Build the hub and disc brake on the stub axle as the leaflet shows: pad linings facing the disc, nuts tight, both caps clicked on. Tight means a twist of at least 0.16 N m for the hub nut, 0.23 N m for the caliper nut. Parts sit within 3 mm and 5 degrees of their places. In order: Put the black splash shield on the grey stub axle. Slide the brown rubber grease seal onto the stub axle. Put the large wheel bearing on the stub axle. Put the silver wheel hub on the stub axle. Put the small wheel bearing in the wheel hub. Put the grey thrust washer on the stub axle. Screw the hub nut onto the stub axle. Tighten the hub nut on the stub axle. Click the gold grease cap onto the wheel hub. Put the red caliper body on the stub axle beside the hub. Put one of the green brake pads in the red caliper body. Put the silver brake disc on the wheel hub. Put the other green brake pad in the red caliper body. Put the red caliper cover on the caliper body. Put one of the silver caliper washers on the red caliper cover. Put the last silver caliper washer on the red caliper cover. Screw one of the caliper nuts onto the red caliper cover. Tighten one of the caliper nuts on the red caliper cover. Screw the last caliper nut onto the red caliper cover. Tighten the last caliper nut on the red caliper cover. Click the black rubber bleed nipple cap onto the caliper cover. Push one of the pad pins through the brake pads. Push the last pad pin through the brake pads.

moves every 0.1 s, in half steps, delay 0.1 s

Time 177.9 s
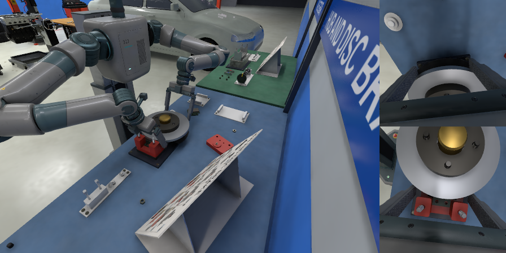C538 R462637397517593533588501453128e371570344 L487636443484594471588500452128e549580531

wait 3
L485484474
R517486533
L487484475
hold
hold
R515484534
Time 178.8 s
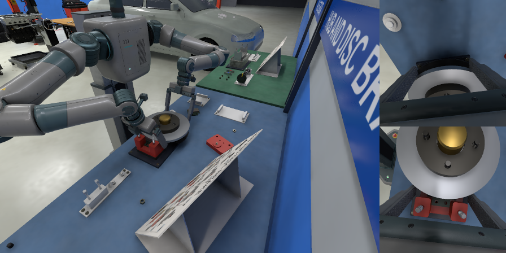C538 R462637397517593533588501453128e371570344 L488637443483594470588500452128e549581532

R512484535 L482478476
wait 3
R513488533 L482482476
R513492533 L482486476
R513494533 L482490476
R515496534 L482492476
R515494534 L482492476
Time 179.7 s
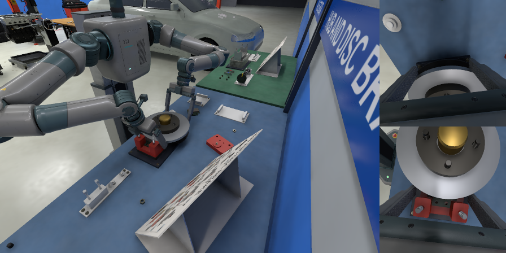C538 R462638397517593533588501453128e371571344 L487638443483594471588500452128e549581532

R515494534 L482490476
R513492533 L482488476
R513492533 L482488476
hold
hold
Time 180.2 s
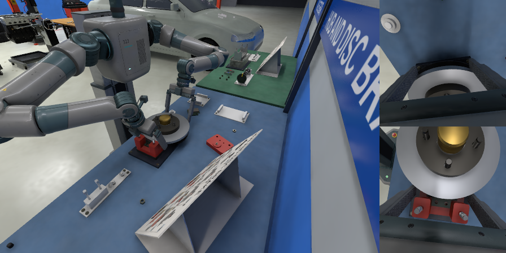C538 R462639397517593533588500453128e371571344 L487639443484594470588500452128e548582532

R509492526 L486488483
R503492516 L492488493
R498492506 L497488503
R492492498 L501488511
R488490490 L505484518
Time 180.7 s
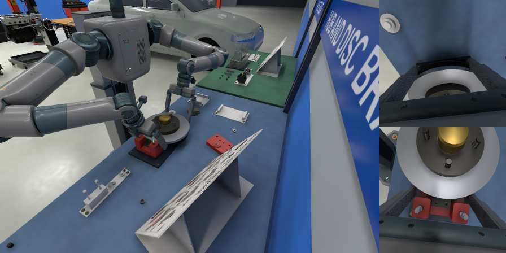C538 R462639397519592535588500453128e369570345 L487639443482593468588500452128e549583535

R486484483 L509480524
R490470486 L508470521
R497450491497500501500 L509456518501506498500
R501428498485500508500 L520454536504520489500
R501416503472500514500e565486487 L537462562508538480460e519432527
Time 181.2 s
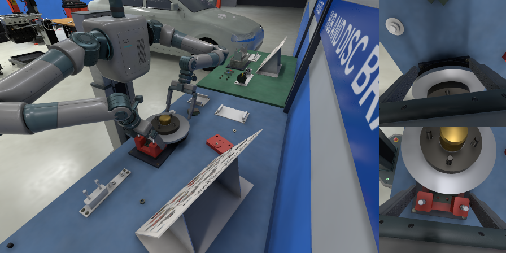C538 R460634394520591536588500453128e367567345 L489634447481592466587499451128e550579539

R501412509462500520500 L549482585513552473460e519428540
R503414509457500522500 L555496593518560470460e516434536
R505418512457500522500 L554506590520564471461
R506424514460500521500 L552510588522568471500
R506436514467500517500 L552514588523568474500
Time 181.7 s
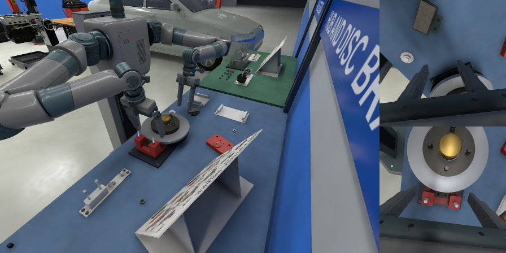C538 R461618395507599514588500453128e388565342 L498631462489597480563491423053e553568546

R506448514475500513500 L552516590524568476500
R503466511 L550522587523562480500
L544526579519554485500
R499492504 L532530558516538490500
L518530535510524495500
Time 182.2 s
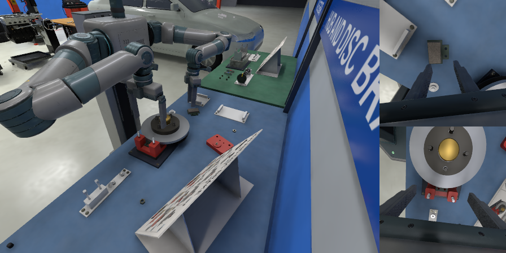C538 R462610397500600500588500453128e401562342 L508636478498600496525497403053e554564553

L507524517
hold
hold
L499500502501500498500
hold
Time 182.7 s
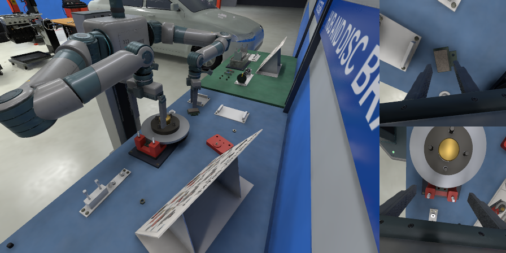C538 R462610397500600500588500453128e401562342 L510640481500600500517500402053e554565553

hold
hold
hold
R501498504
R500498506 L501498504
hold
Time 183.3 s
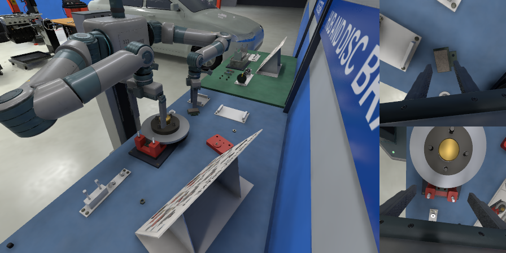C538 R462610397500600500588500453128e401562342 L510640481500600500517500402053e554565553

hold
hold
hold
L499514502
L499532502
L499548502e496526499
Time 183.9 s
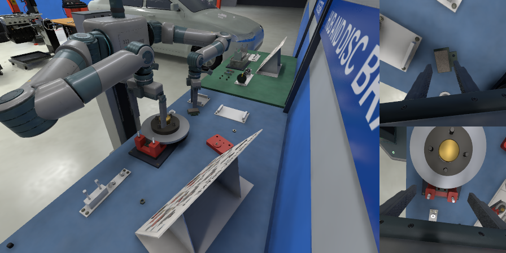C538 R462610398500600500588500453128e401562342 L511640481500600500517500402053e554566553

L499552502
L499544502
L497534501
hold
L499508502
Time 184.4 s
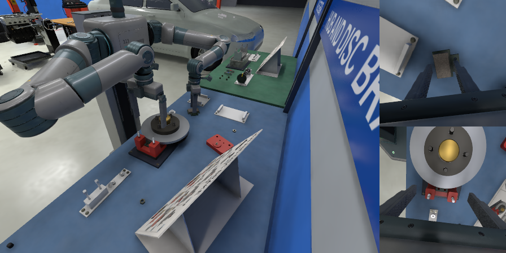C538 R462610398500600500588500453128e401562342 L511649481500600500517500402053e553571553

hold
hold
L499500502500500500460
L499498502500500500460
L497498501500500500460
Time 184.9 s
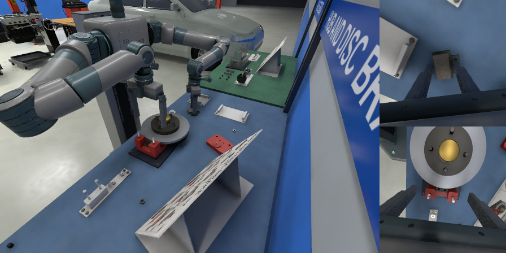C538 R462610398500600500588500453128e401562342 L511650481500600500517500402036e553571553

L497498501500500500490
L497498501500500500490
L499498502500500500490
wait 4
R516490516 L501478504
R533484527e558484510 L502456507
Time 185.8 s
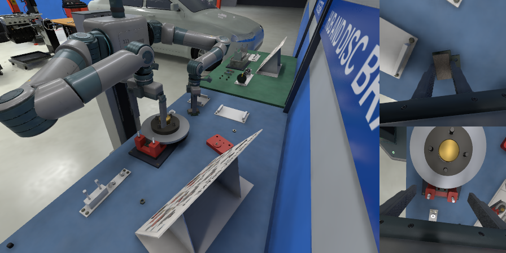C538 R462610398500600500588500453128e402562342 L511650481500600501517500402036e553571553

R557474545e586472512 L510426514
R573468556e607460521 L522406524
R576466559e606450523 L531390535
R569468555e599452527 L539380544
R555474546 L545378550
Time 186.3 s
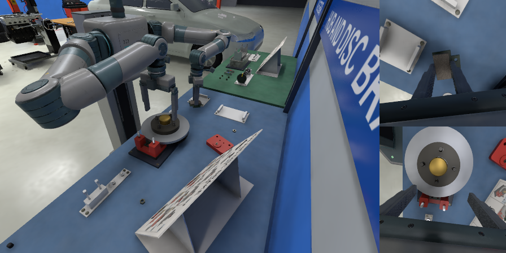C538 R475605407499600500588501453128e420555346 L515633485500600500517500402036e554559560

R540480533 L548378553
R523488522 L548384553500500500500
L547392550
L541406544
R499498502 L534422538
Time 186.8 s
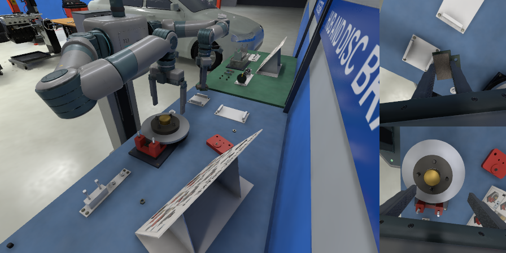C538 R481603411500600500588500453128e427552348 L525611495500600500517500402036e552546575

L525440529
L519454521
L511472512
hold
hold
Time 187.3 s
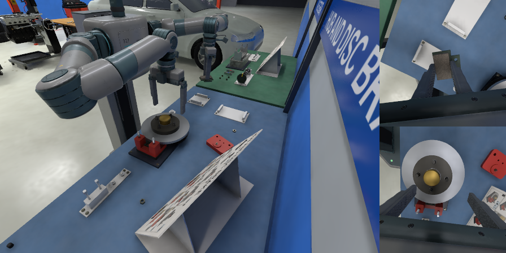C538 R481603411500600500588500453128e427552348 L529603499500600500517500402036e551542580

L499496502
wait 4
R498498499
hold
hold
B500498496
B502492485
L496496499 B503483468
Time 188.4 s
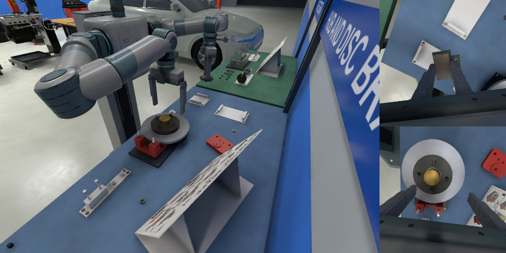C538 R479602410500600500587500451128e424552346 L529603497500600500516500401036e551542577

B504474452
R493502489 B505467439
B505463431
B505461428
B505462430
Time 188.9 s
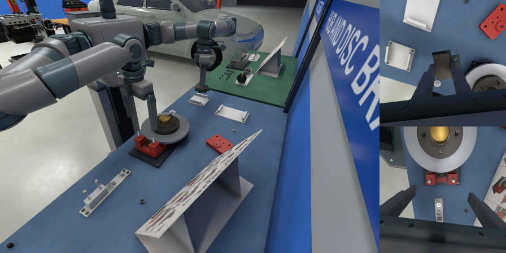C538 R449603379500600501575500434128e382552330 L516603454500600500495500400036e556542529

B505466436
B504472445
B503479460
B502488477
hold
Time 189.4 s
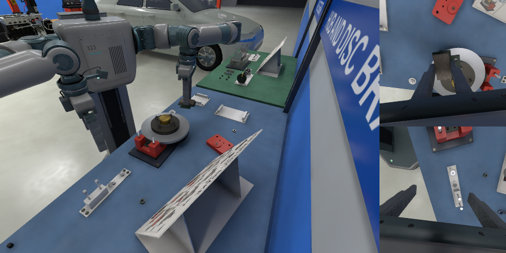C538 R421603361501600501563500422128e348552324 L499602423501600501478501402036e552542491

hold
hold
hold
hold
R496500499
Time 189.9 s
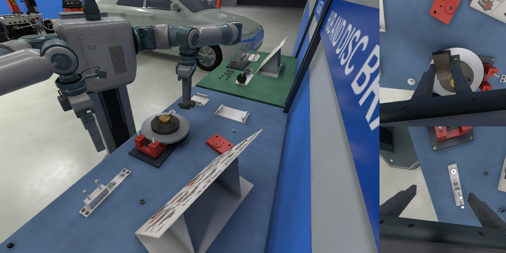C538 R422603362500600500563500422128e347552324 L500602424500600500478500403036e552542491

hold
hold
R523496499507504490500 L495496482493482508500
R545494495519508479500 L491494462488462517500
R573490489532512464500 L486492443485446527500
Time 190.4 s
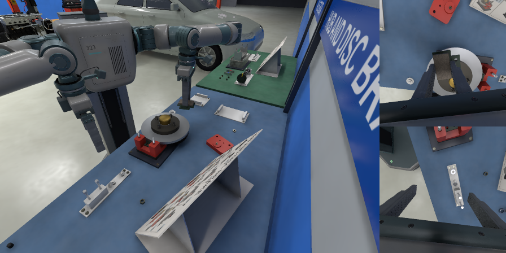C538 R424603361504600503561500421128e347553324 L500602422497600498485497401036e552542491

R590488488542516452500 L486490439484438531500
R596484488551518445500 L485490441485434535500
R595480490554520441464 L486490445486434538500
R591476491556518442500 L485488447487434540500e504522528
R589474490558518443500 L486488450491436541500
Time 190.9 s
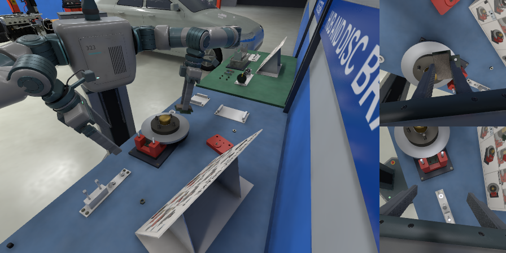C538 R442600359538587532553507416093e336565326 L497601410478596484529490405036e553547495

R587474490560516443500 L488488450495436542500
R585472489563516446500 L488488452496438545500
R586472487563514446500 L488488452500440548500
R586470487565514447500 L489488455501440551500
R588468486565512447500 L488488457505442552500
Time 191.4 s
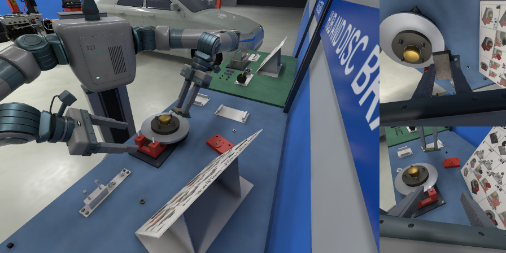C538 R459595357567550555551523417092e332582330 L494599400460586469567505426036e553553499

R588468486564510449500 L488488457507444552500
R589470490561508454500 L488486457508446555500
R583474495552506460500 L490486457510448555500
R568480504538504472500e568576532 L490486459511450558500
R548486513 L490486459515454559500
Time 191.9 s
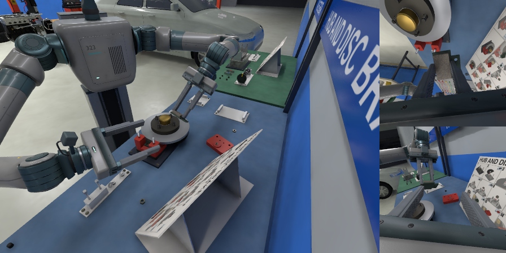C538 R476590354578505562556538427092e344604338 L492597392444571457581537455036e553559502

R527490515 L490484459516456562500
R512496510503500497500 L490484457518460562500e497536497
L490484457518462562500e495538494
L490484457520464565500e495538490
R499498502 L491484455521466565500
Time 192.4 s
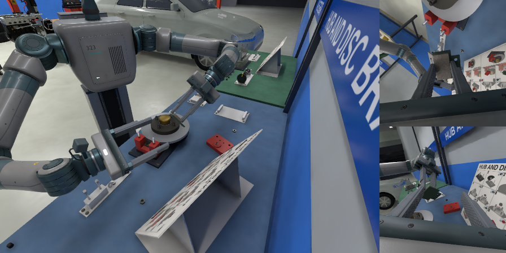C538 R479589356578500562558539428092e347606339 L490595383432551447567573483036e553566502

L490484457523470568500
L493484456525472568500
L491484455527476569500
L492482453527480569500
L492482451527484569500
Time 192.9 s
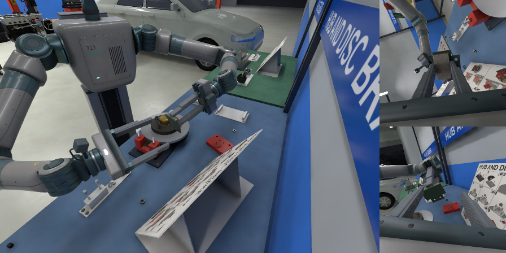C538 R480589356578500562558539428092e347606339 L489592374424527441528596508036e551576499

L491482447528486570500
L494482446527490569500
L493484450525492562500
L495486456520496550500
L496490472513498533500
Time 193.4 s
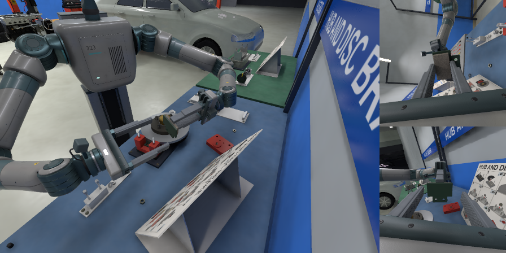C538 R480589356578500562558539428092e347606339 L488590364421504438484595527036e547587491

L497492484
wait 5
L497496501
hold
hold
R510498514 L497496503
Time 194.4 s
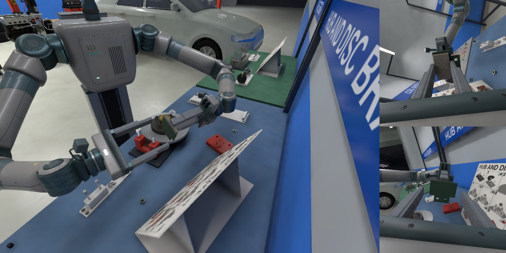C538 R479589356578500562558539428092e347606339 L487589362421500438477593529036e546588489

R524498524501502498500
R534498532
R534498532499502497500
R530498526
R521498519
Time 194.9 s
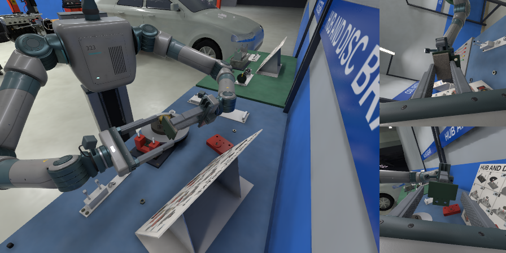C538 R484589360579499562557538428092e351608339 L487589362421500438477593529036e546588489

R513498512
R507498511
hold
hold
hold
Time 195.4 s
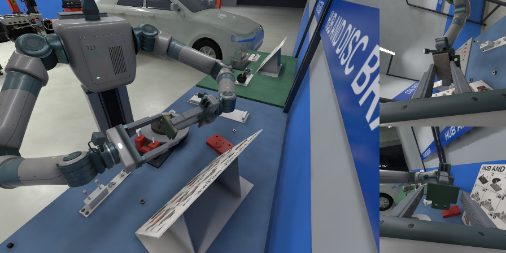C538 R487589362579499562557538427092e353608339 L487589362421500438477593529036e546588489

R499498502500500500460
R497498501500500500460
R497498501500500500460
R497498501500500500490
R497498501500500500490
R497498501500500500490
hold
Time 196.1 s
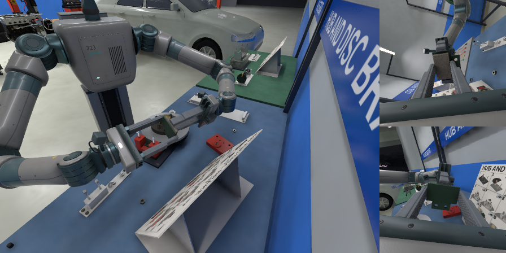C538 R487589362579499562557538427076e353608339 L487589362421500438477593529036e546588489

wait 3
L497498501500500500520
hold
hold
R499496502
R491496495 L506498508
R474496483498500499500 L521498519
R459504489488500505500 L540500540504500495500
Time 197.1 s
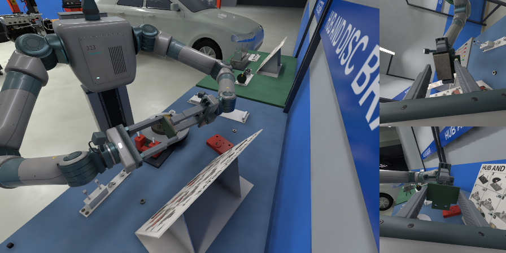C538 R487590362579500562557538427076e352608339 L488589362421500438477593529056e546588489

R451520516469498513500 L556504562514500483500
R453532544451496522500 L562510584527500467500
R459538563439494527500 L560516603541500448500
R465540565436492530500 L555520613551500436500
R468538561436488530500 L552524615558500430500
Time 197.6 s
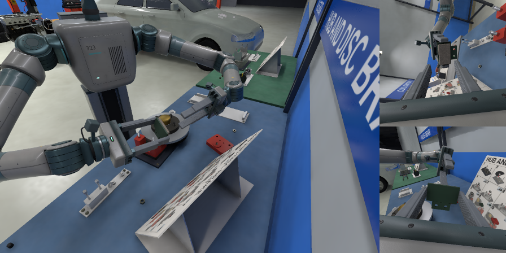C538 R479595367576524560555525420076e344594333 L498591375423523440493590543056e552570503

R469536557435486532500 L550524616559500426500
R473534554437484533500 L548522614561500425500
R473532552437482533500 L548520616562500423500
R472532550439478535500 L547518617562500423500e491378489
R472530548441476536500 L546514619562500423500e488384479
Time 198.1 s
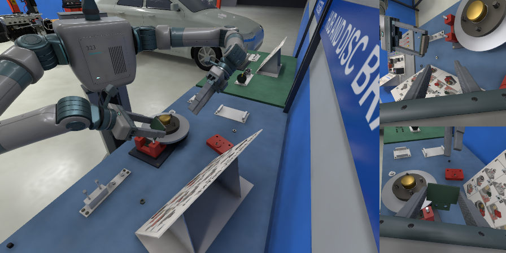C538 R474602378561563548560503420076e353575327 L508595398448575459531561573056e553543510

R472530548442474538500 L546510621559500426500
R470528549444474539500 L545504619554500433500
R469528551445472541500 L538502606545502443500
R469528553447470542500e641416525 L531498587537502457500
R469530553450468545500 L521498567527502469500e492468485
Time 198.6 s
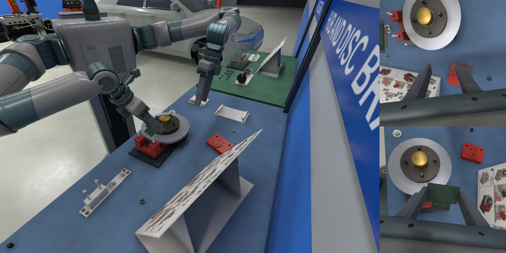C538 R469609388533591527574493433076e377559327 L517598420489599490548514586056e551527507

R466538554455468544500 L513498546517502480500
R467548552457470543500 L505498525510500488500
R472560544466476534500 L500498513
R481570528 L497498503
R490566512491494510500
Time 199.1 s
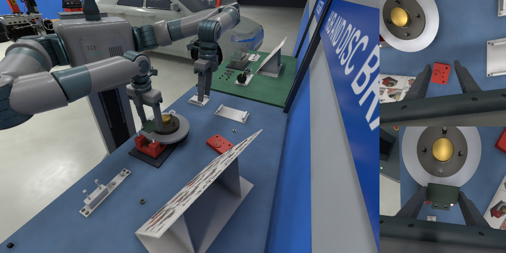C538 R463618398503600502587499450076e403551337 L520598427500600500549500587056e550525506

R493558502
R496538501
hold
R499506502
hold
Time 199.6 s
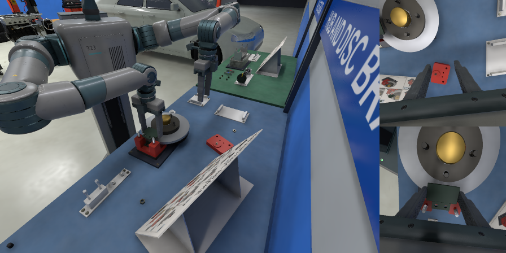C538 R463628399500600500588500452076e404556338 L519598427500600500549500587056e550524506

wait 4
R496496501
L496498501
R496496499
hold
L496498499
hold
